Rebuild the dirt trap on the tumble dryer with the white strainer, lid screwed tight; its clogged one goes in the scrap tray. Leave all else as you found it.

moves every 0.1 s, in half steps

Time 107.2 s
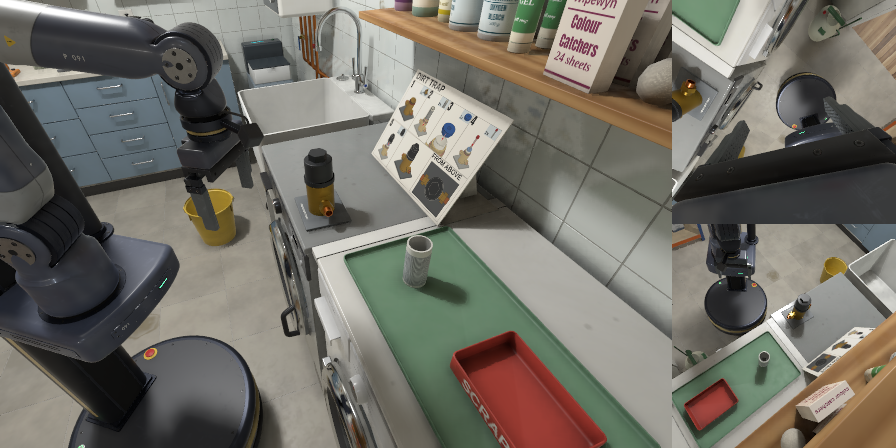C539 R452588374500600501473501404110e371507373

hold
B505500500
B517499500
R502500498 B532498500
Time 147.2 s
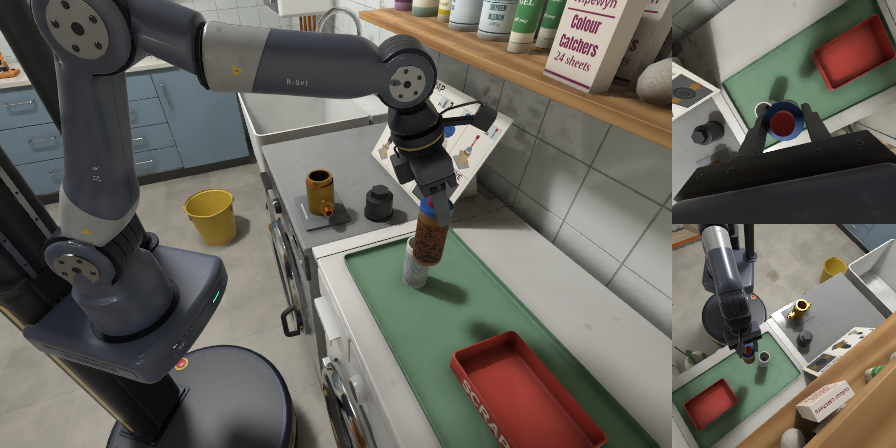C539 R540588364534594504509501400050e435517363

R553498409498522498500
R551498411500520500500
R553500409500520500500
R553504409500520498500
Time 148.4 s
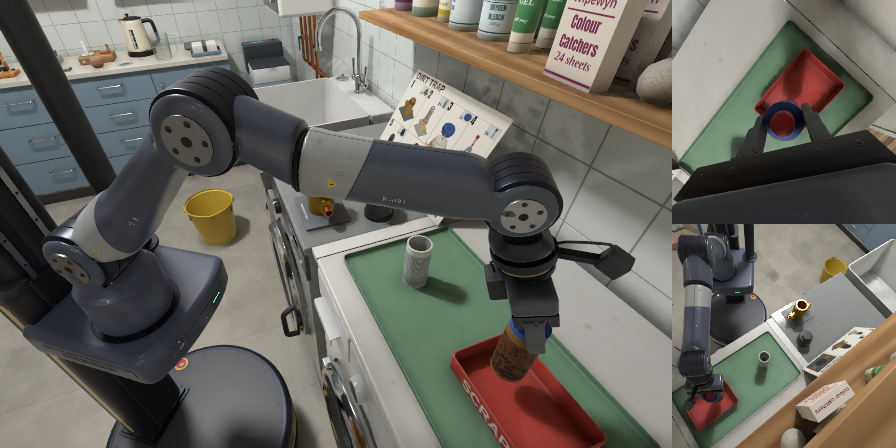C539 R564610325533594493478500402050e463540347

hold
hold
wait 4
R496496500
hold
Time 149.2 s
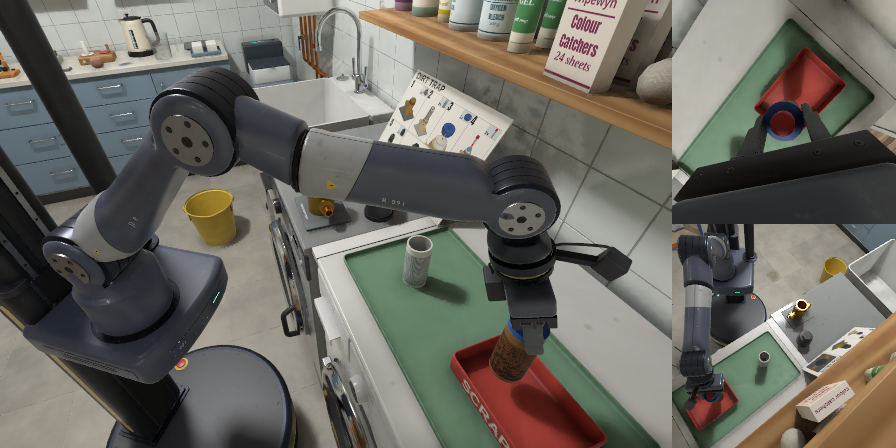C539 R564610325533594493478500402050e463540347

hold
hold
R500508502
R502520502
R500534502
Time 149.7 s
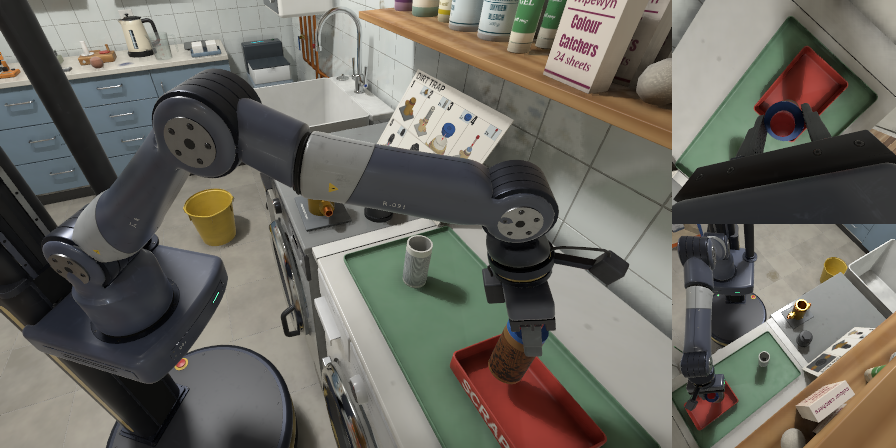C539 R564613325533594493478500402050e464541347

R498542500
R496538500
R498526500
R498510500
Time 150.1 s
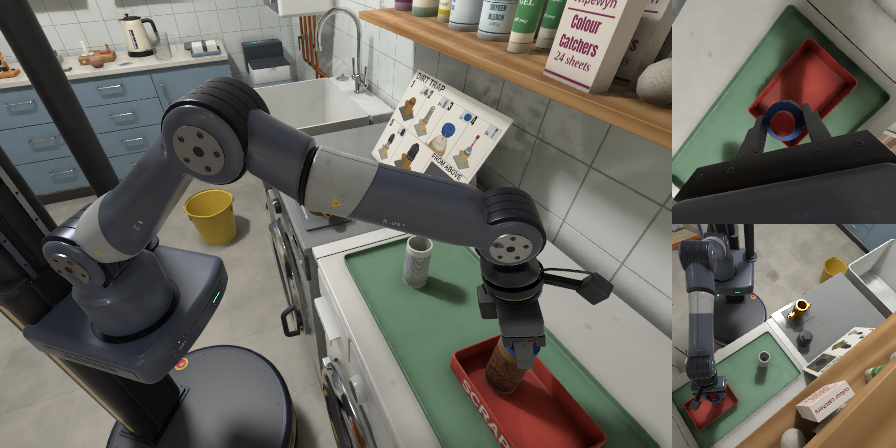C539 R565621325533594493478500402050e465543347

hold
hold
hold
R498502500
R498506500
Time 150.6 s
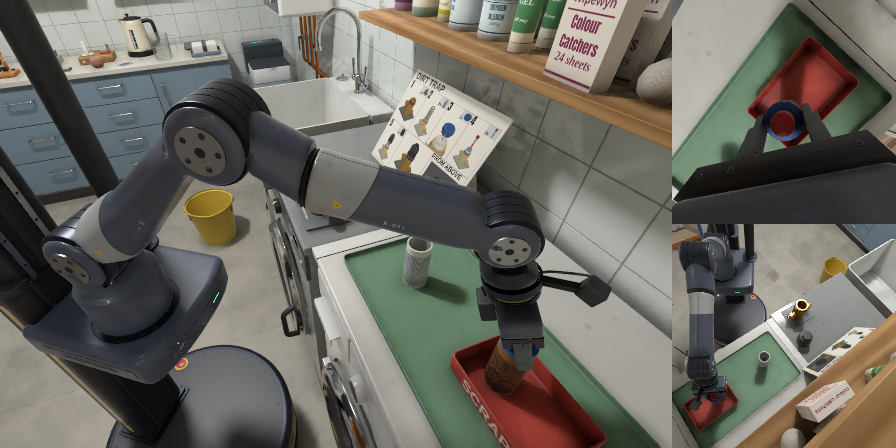C539 R565622326533594493478500402050e465543346

R498508500
R498496500
hold
hold
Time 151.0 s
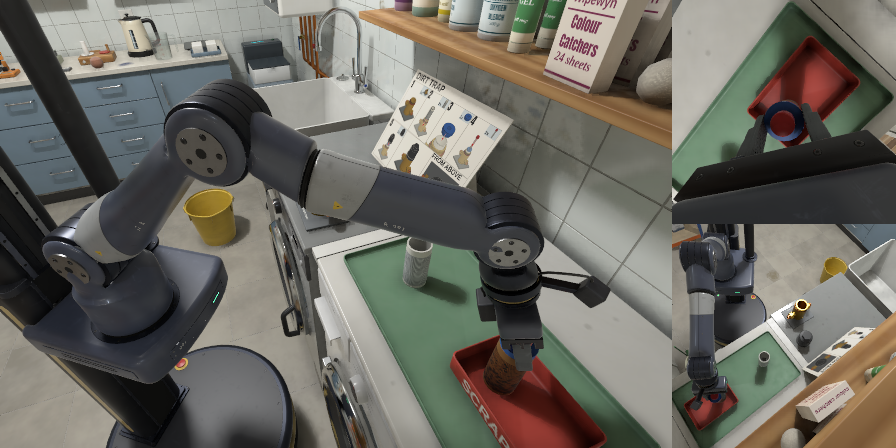C539 R565622326533594493478500402050e466543347

hold
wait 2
R498498498500500500512
hold
hold
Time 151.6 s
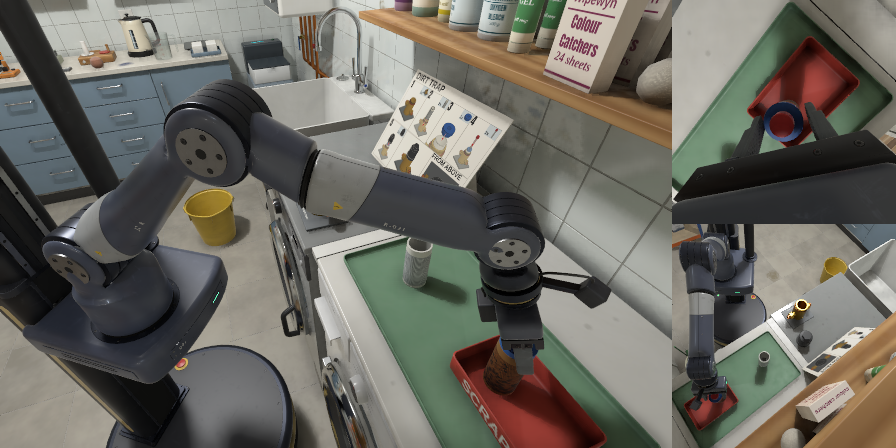C539 R565622325533594493478500402062e466543346

hold
R496496500
R496486500
R498476500500500498460
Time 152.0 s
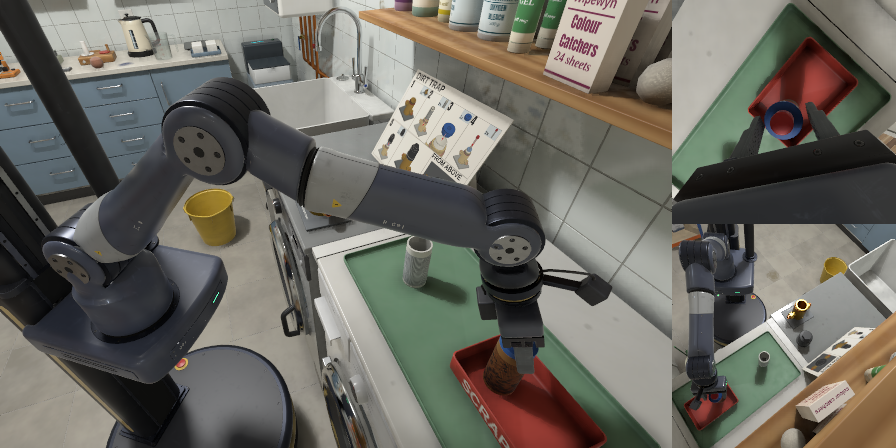C539 R564620325533594493478500402062e465543347

R498482500500500500460
R498494500500500500460
R498500498500500500460
R498500498500500500490
R498500498500500500490
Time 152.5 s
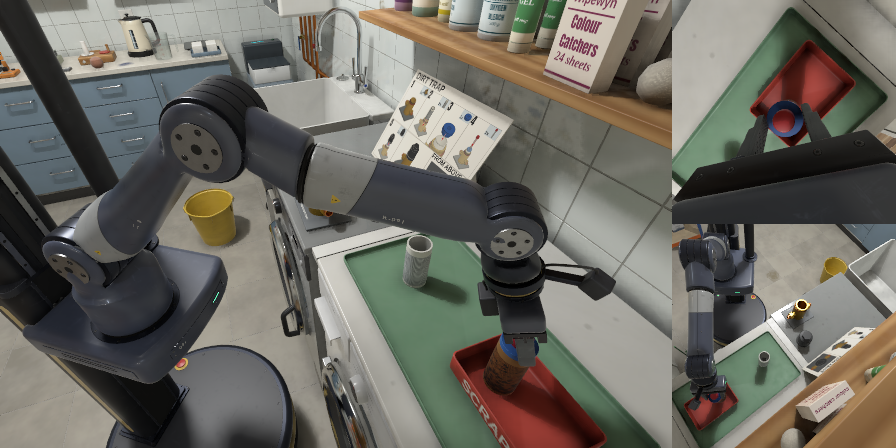C539 R564619325533594493478500402050e465542347

R498500500500500500490
hold
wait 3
R498488498
R498476498
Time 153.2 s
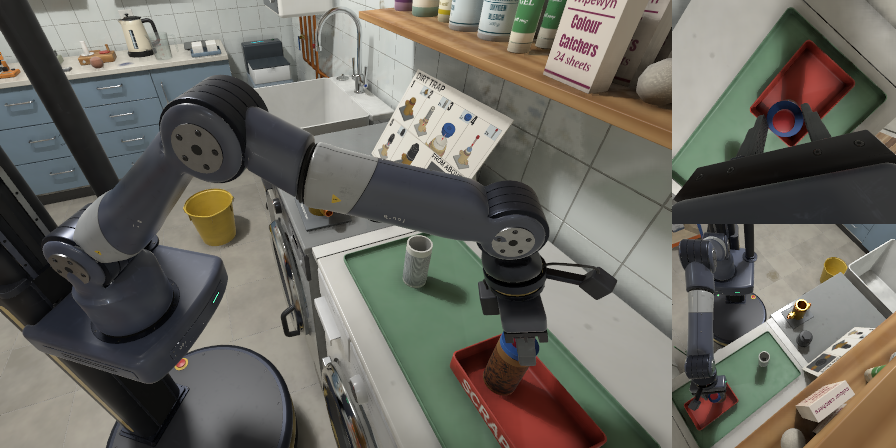C539 R565618325533594493478500402050e465542347

R498454498
R498436500
R498416500
R496406502
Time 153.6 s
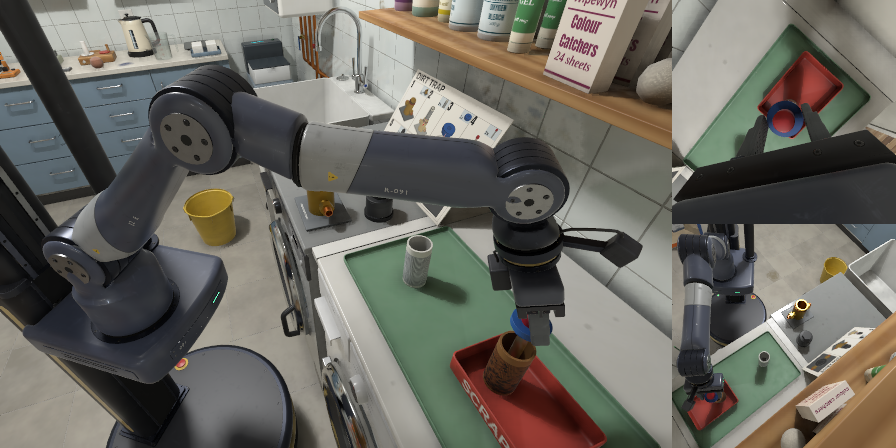C539 R564603325533594493478500402050e463539347

R493416510500498500500
R487434525500494500500
R475462551500490500500
R462482576500486498500
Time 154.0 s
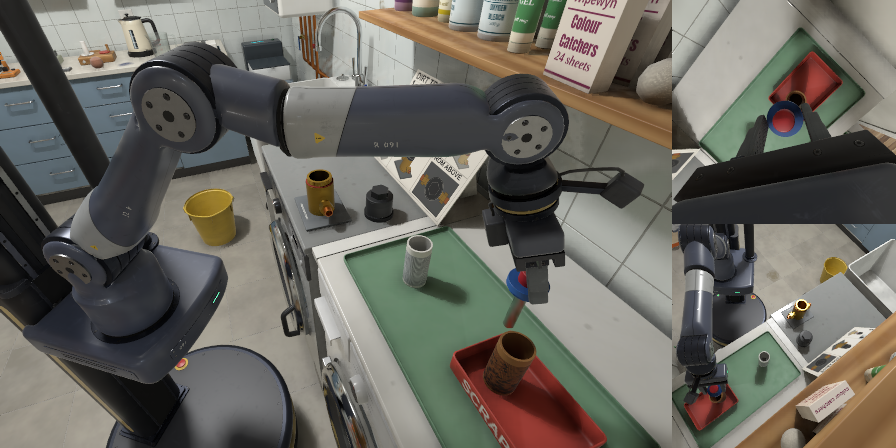C539 R561591334534594495484500401050e458534350

R455494593500484500500
R453496597500482500500
R453498597500482500500
R451496599502482500500
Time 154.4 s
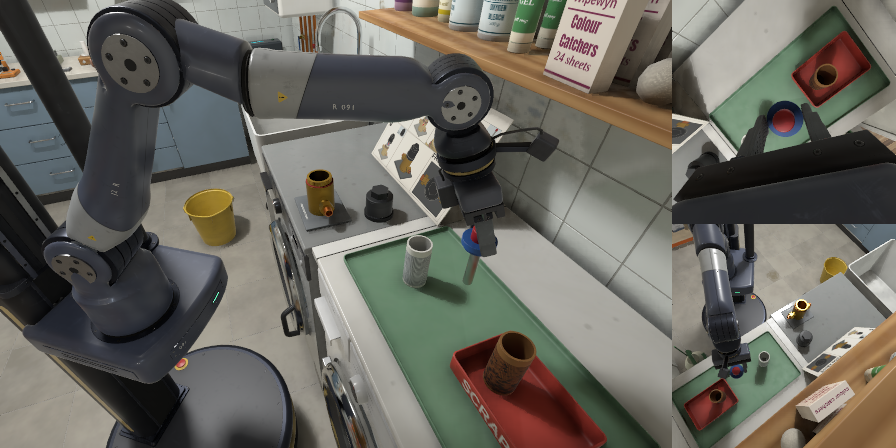C539 R551591355535594499497500400050e448524359

R451496599502482502500
R451496597500482500500
R455498591500482500500
R459496584502484500500
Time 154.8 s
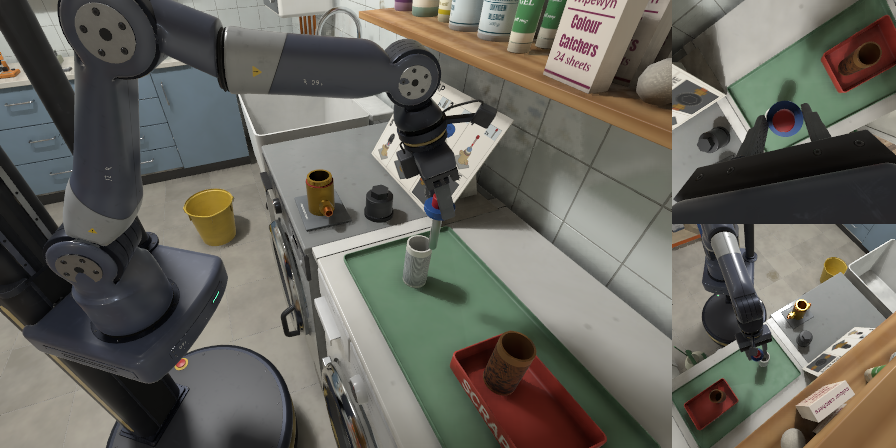C539 R541591376534594504511500401050e439519366

R469496562502488500500
R478498541500492500500
R489498519
R494496504
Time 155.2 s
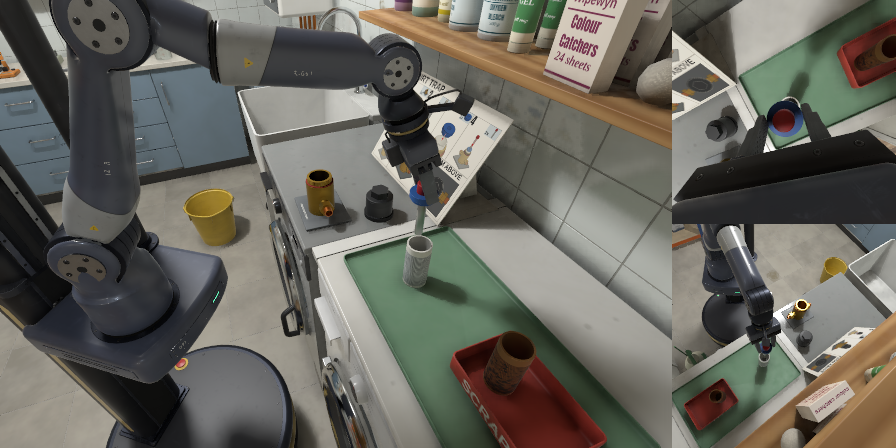C539 R537591384534594505515500401050e436517368

hold
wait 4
R500498496
hold
R498498498
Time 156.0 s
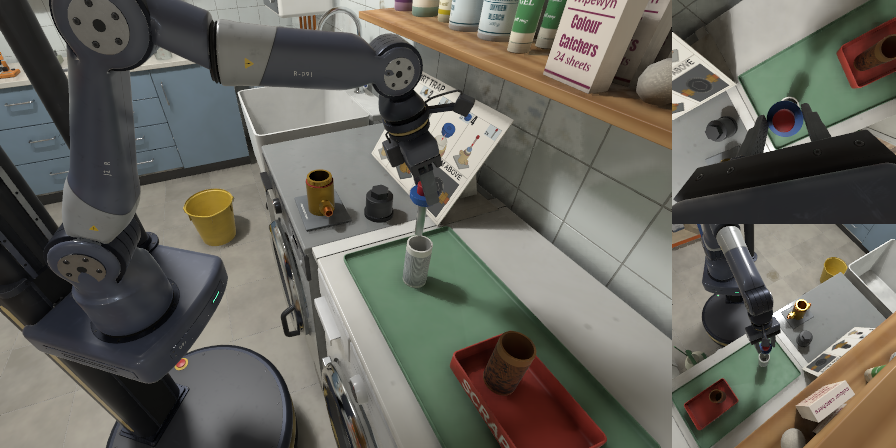C539 R537591384534594505515500401050e436517368

hold
hold
R502512498
R506528498
R504548498502500496500
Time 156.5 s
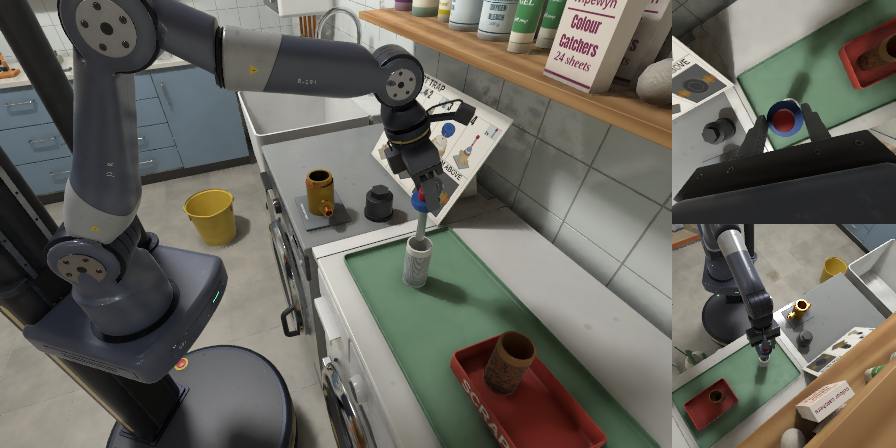C539 R538596384535594506515500401050e437518368

R500562500501500490500
R498568500501500486500
R498564500503500486500
R496550498503500490500
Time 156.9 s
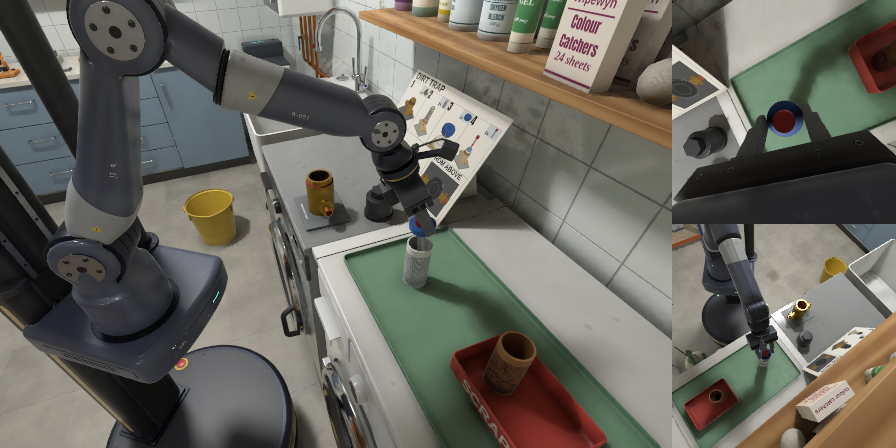C539 R539611384543590507515501401050e439519369

R496534498502500494500
R498516498
R498504498
hold
hold
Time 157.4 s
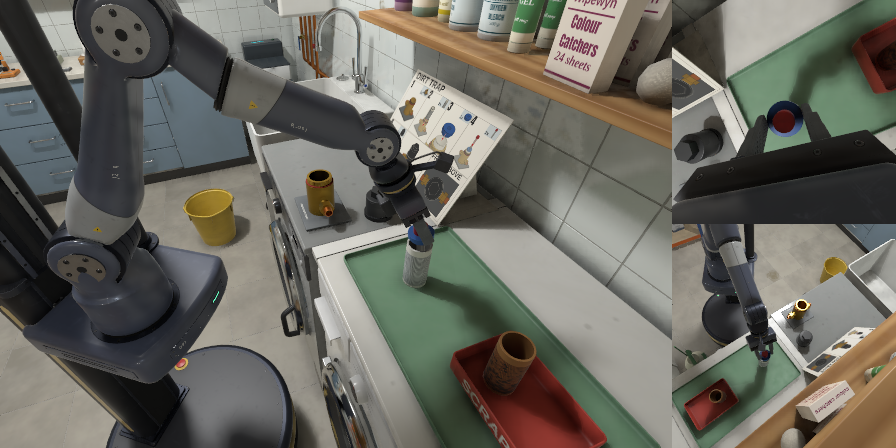C539 R539615384545589507515501401050e440519369

hold
R498498498
R498504496
R498508496
R498506498
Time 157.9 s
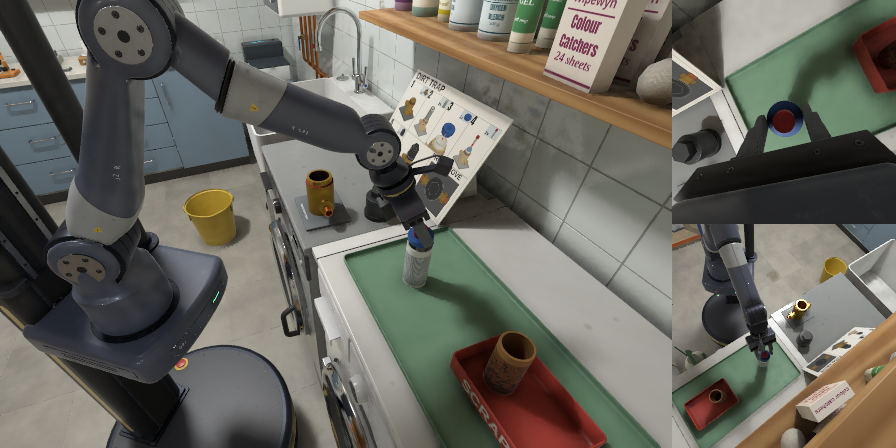C539 R539616384544589507515501401050e441520369

R498504498
R498504498
R496504498
R494502498
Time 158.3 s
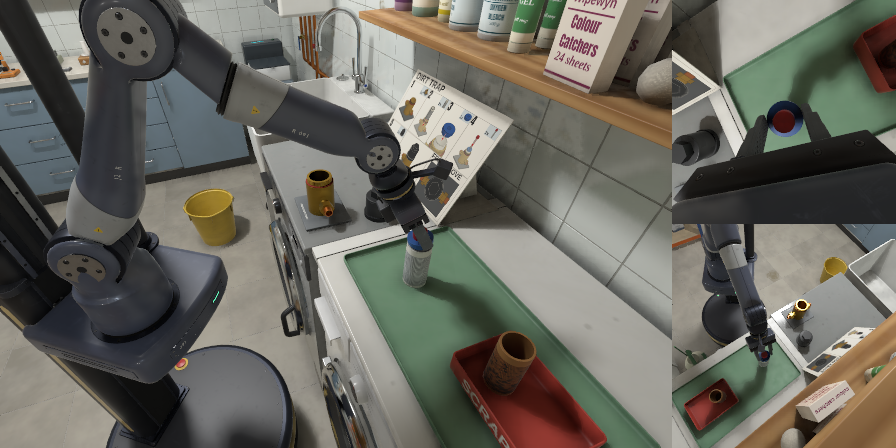C539 R538618384545589507515501401050e441520369

R492500498
R490498499
R492498498
R496500498
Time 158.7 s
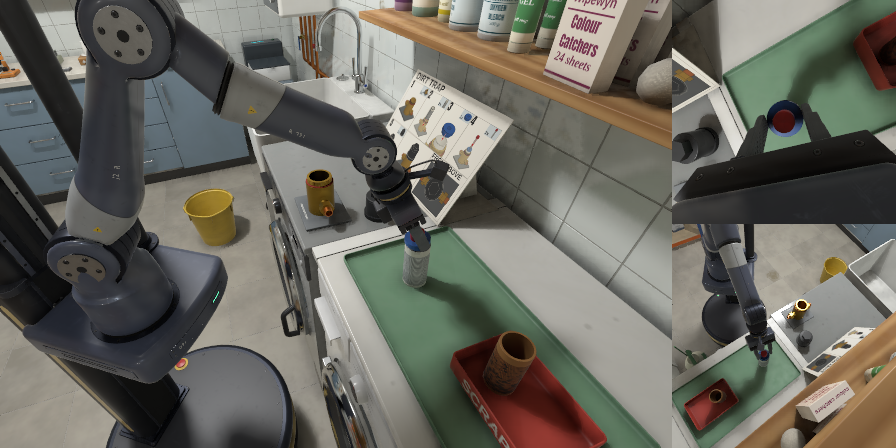C539 R537618384545589507515501401050e441520369

R500504498498500504500
R502504498497500510500
R504502500499500514500
R502502500499500514500
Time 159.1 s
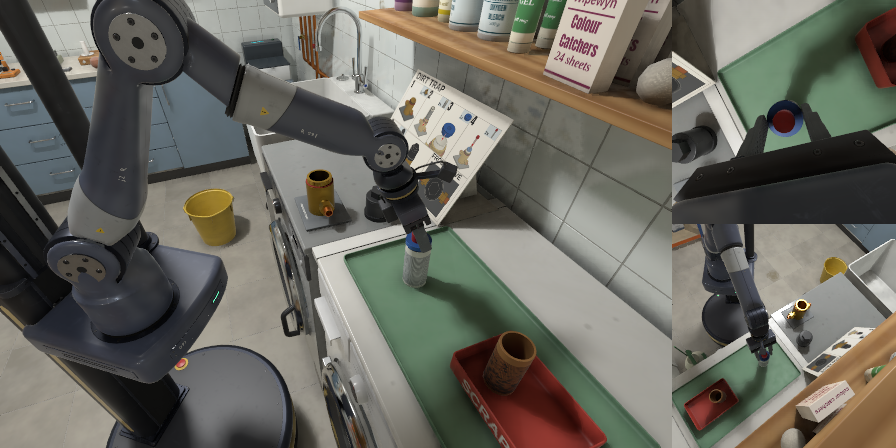C539 R538619384537593506515500401050e444522369

R502502500499500510500
R500504500
R498504498
R498496498
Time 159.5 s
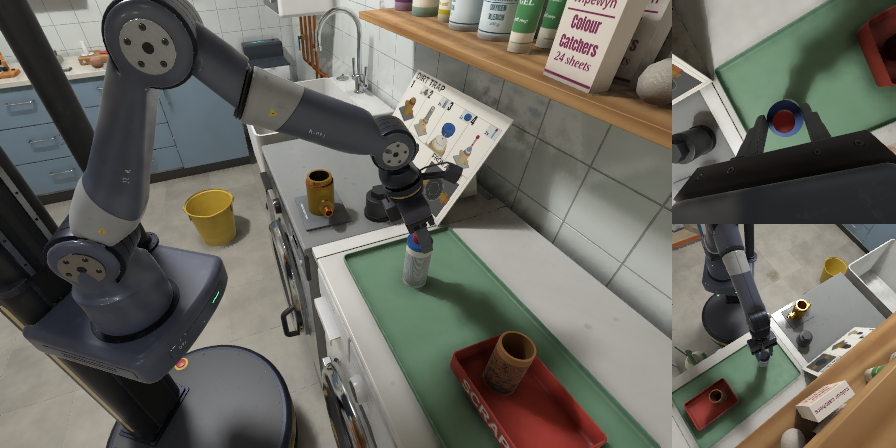C539 R539620384534594505515500401050e446523370

hold
R498498498
hold
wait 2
R498498500500500500514
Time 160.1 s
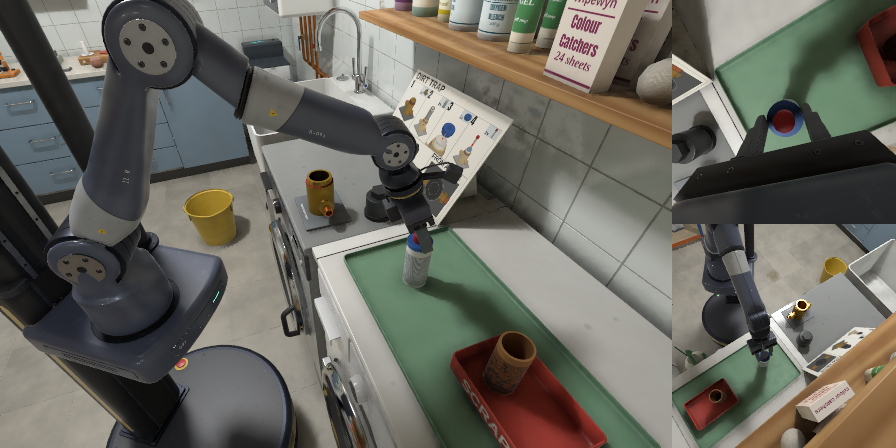C539 R539620384534594505515500401050e446523370

hold
R496498498
hold
hold
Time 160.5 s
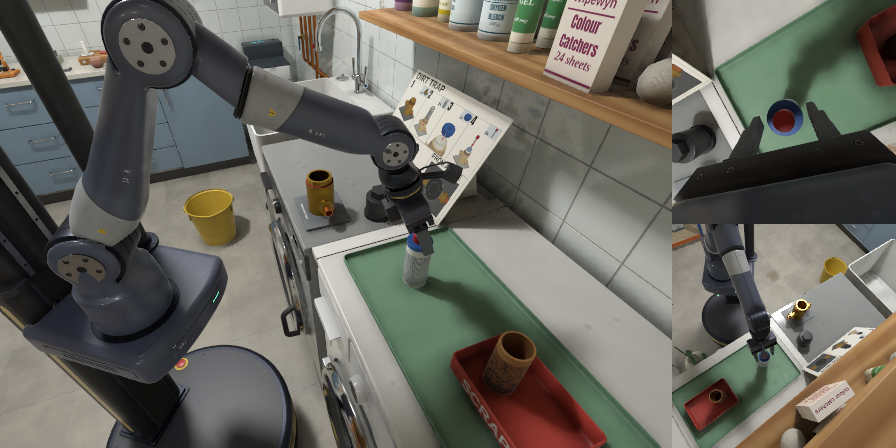C539 R538620384534594505515500401064e446523370

R498508500
R498520500500500502460
R498520500500500502460
R498508498500500500460
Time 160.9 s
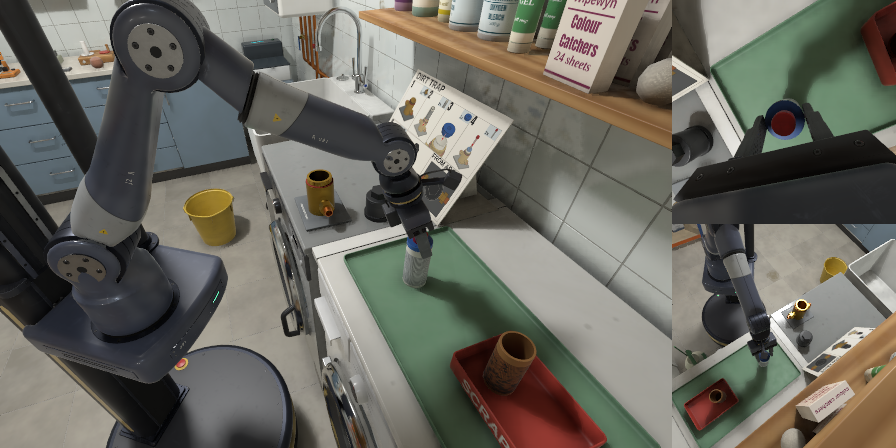C539 R539623384533594505515500401051e447524370

R496500498500500500460
R496498498500500500490
R498498498500500500490
R498498498500500500490
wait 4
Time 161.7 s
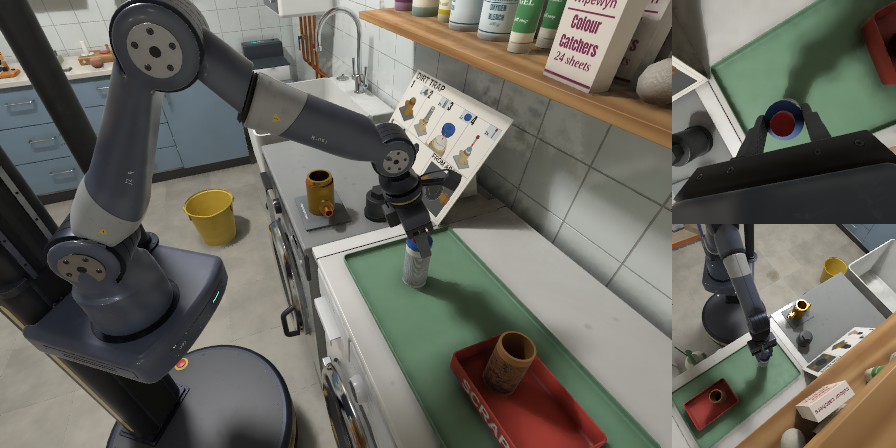C539 R538623384533594505515500401050e447524370

R498482500
R498460500
R498430500
R496406502
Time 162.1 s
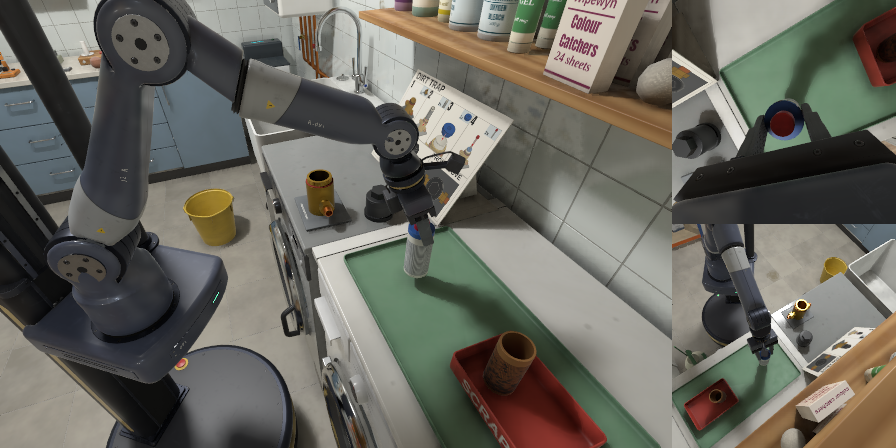C539 R538613384533594505515500401050e444522369

R487396513500496500500
R477398525500492500500
R462412544500488500500
R449432563500484500500
